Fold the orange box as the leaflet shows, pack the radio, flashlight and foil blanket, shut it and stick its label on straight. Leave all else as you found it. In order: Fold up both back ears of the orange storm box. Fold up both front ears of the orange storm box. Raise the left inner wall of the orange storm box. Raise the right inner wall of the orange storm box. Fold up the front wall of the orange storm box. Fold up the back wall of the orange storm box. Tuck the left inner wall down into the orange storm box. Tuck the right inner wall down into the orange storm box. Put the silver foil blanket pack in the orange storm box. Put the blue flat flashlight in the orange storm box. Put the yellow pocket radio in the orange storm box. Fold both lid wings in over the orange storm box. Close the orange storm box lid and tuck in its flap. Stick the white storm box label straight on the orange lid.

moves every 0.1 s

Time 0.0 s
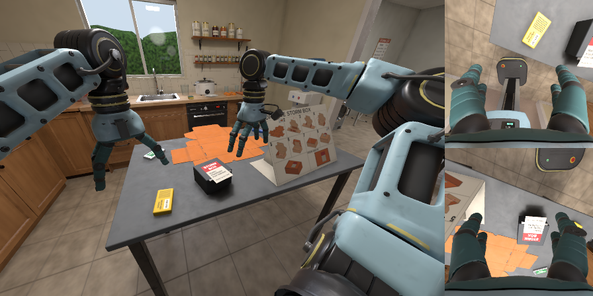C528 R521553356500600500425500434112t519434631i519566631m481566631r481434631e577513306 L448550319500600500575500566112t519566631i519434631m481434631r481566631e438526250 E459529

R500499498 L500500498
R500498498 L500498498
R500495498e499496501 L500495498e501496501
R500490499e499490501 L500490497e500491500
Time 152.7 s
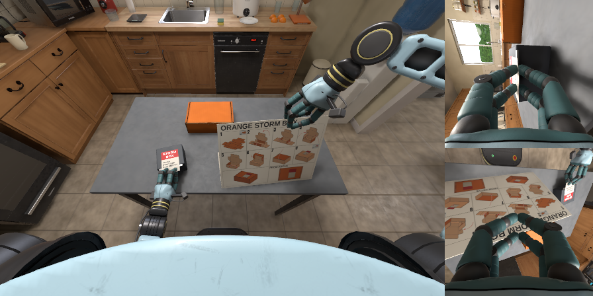C557 R551583330462593500407462499000t519492630i519505630m481506630r481493630e617532269 L444645314500523597506597477000t518504631i519492631m481491631r481504629e447599192 E500557

L499493497
L501481498
L505464501
L513453506501505500500
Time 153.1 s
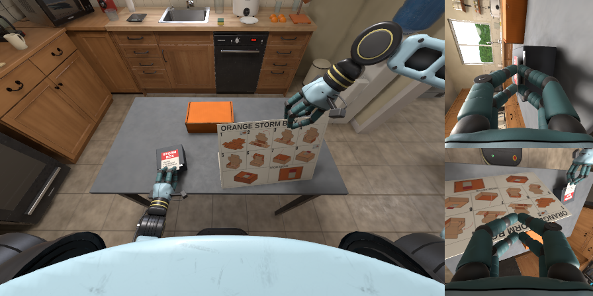C557 R551583329462593500407462500000t519492630i519505630m481506630r481493630e618532268 L445640314500524597506597477000t518503630i519492631m481492630r481504629e446598190 E500557

L521451512503511500500
L530458519505516500500
L537466524506519500500
L534477522505517501500
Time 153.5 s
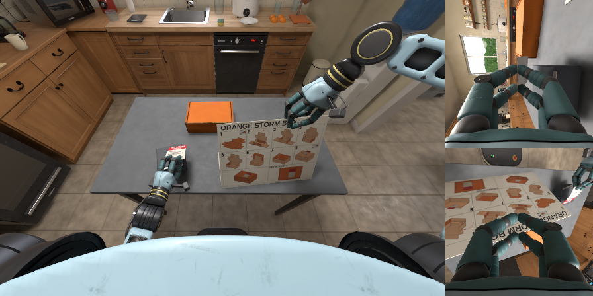C557 R551583330462593500407462499000t519492630i519505630m481506630r481493630e617532269 L452626319511520597503598479000t518503630i519492631m481492630r481504629e433600193 E500557

L522487513
hold
L503498500501502500500
hold
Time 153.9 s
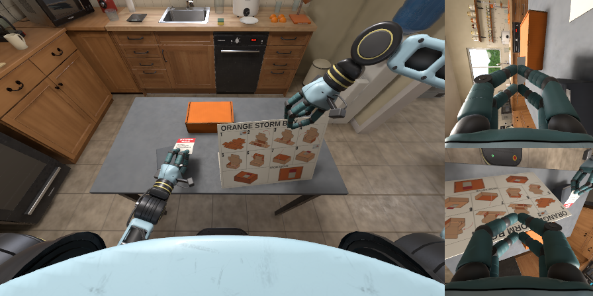C557 R551583329462593500407462500000t519492630i519505630m481506630r481493630e618532268 L460622323522518596500598482000t518503630i519492631m481492630r481504629e427603197 E500557

hold
hold
B506501500
B515503500
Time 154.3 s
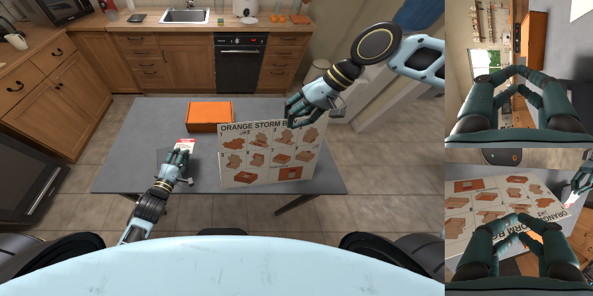C557 R551583330462593500407462499000t519492630i519505630m481506630r481493630e617532269 L460622324523517596500599483000t518503630i519492631m481492630r481504629e426603199 E500557

B526504500
B536506500
Lt500493497i500513494r500491495 B544507500
B550508501
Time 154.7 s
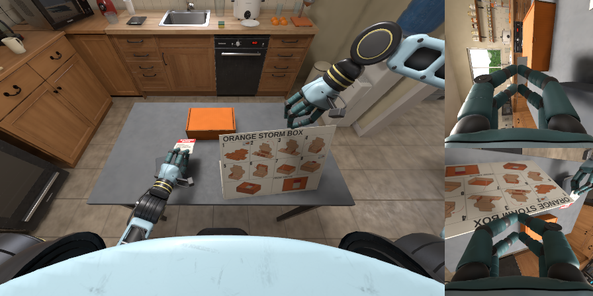C557 R551583330462593500407462499000t519492630i519505630m481506630r481493630e617532270 L460622324523517596500599483000t518503630i519492631m481492630r481504629e426603199 E500557

B554509501
L499500499 B555510500
B554509500
B552508500
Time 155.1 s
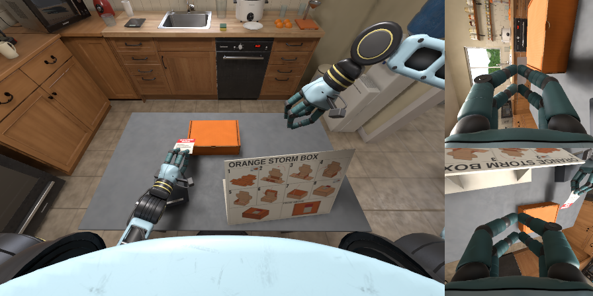C557 R551583329462593500407462500000t519492630i519505630m481506630r481493630e617532271 L460622324523517596500598482000t518504631i519492631m481492630r481504629e426603201 E500557

B547508500
B539507500
B530505501
B521503501
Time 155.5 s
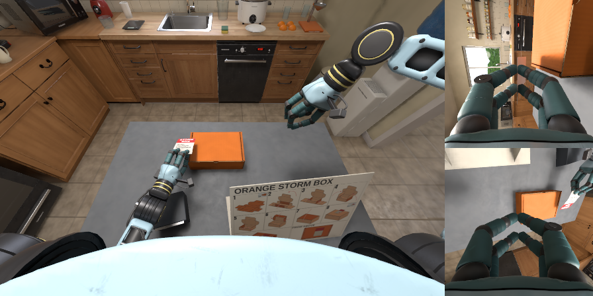C557 R551583329462593499407462500000t519492630i519505630m481506630r481493630e618532266 L460622323523517596500598482000t518504631i519492631m481492630r481504629e427602196 E500557

B510502500
hold
hold
hold
